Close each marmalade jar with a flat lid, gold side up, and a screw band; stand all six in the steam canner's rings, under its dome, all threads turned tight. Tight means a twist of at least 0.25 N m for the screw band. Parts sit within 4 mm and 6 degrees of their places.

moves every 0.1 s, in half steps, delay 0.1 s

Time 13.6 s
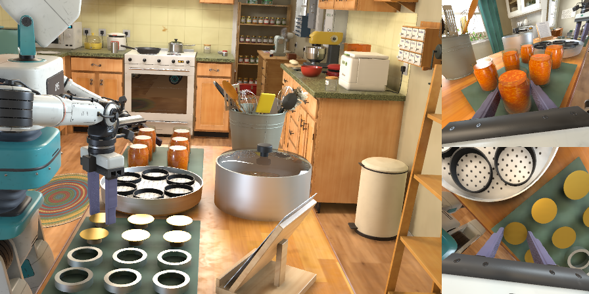C515 R433630561500600500569500427064e405548493 L443626727568534435431500428072e334567753

R500490500500496500490 L500484500500502500490
R500478500500490500490 L498462499500504500490
R499464502500484500500 L498432495500508500500
R501452504500478500500e497478503 L497404490500514500500
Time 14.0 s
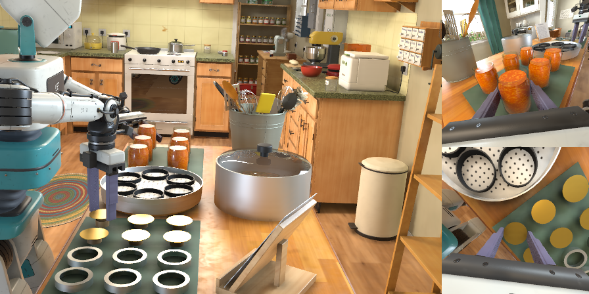C515 R433626562500600500574500433064e404547493 L442618727565534433428500430072e332566753

R504442508500474500500e500472506 L499394478500516500500
R506438513500472500500e505472510 L503396463498516499500e500498500
R509438516500472500500e509468516 L505412438499518497500
R512438521500470500500 L507432415499518497500
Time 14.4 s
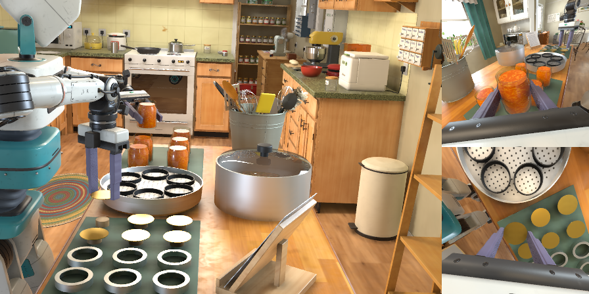C515 R434612564501600500586499449064e405540495 L443597719556535425420500440072e332564753

R512438526499470502500 L508454401498516499500
R512438526499470502500 L510470393498514499500
R514438526500470500500 L511480391500514500500
R513438528501470498500 L510484389500516500500
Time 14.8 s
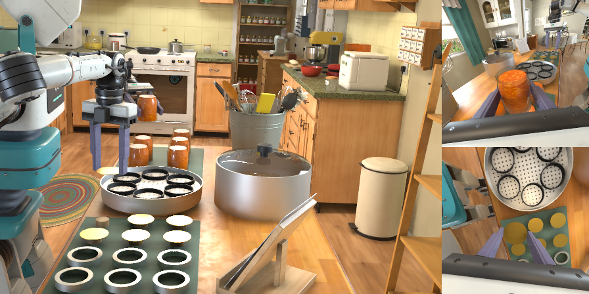C515 R437598570500600499596500471064e409533501 L445590695547535419413500450072e338563755

R513440528502470501500 L510488389498516499500
R514440526500470500500e513468528 L510492389498514499500
R514438526500470500500e512466532 L512494390500514500500
R513438528500470500500e514470533 L509496391501514498500
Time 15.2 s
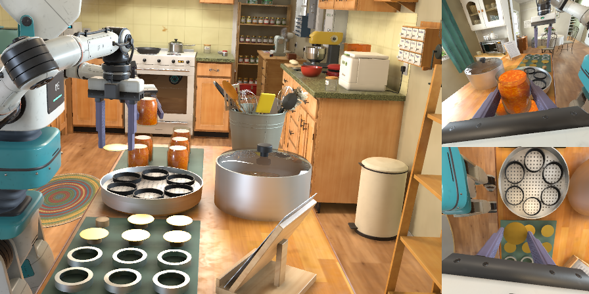C515 R440584576500600500600500494064e412526507 L447588670537535414408499461072e353562758

R515444531500470500500e518474534 L511498391501514498500
R516448533500470500500e520476535 L512498390498514499500
R519456536500470500500e520478539 L512498390498514499500
R520462539500472500500e512488521 L512500390500514500500e611488476
